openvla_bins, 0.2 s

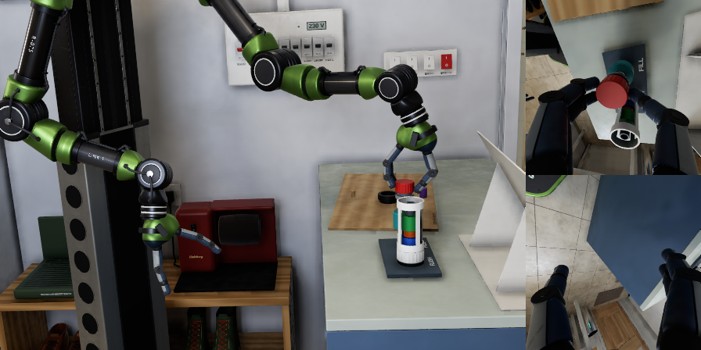R -169 218 1646, 60 79 17, 75 -62 23, 126, tips 0 -75 146, 12 74 147, -12 74 147. L 331 20 1633, -16 93 33, 92 26 -30, 40, tips 0 30 145, 12 -27 147, -12 -27 147. Base. Camera 1500, -5 -97 -26

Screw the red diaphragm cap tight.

128 128 128 128 128 128 255 128 128 128 128 128 128 128 128 128 128 128 128 124 60 110 94 128 129 128 128 127 128 128 127 128 128 128 128
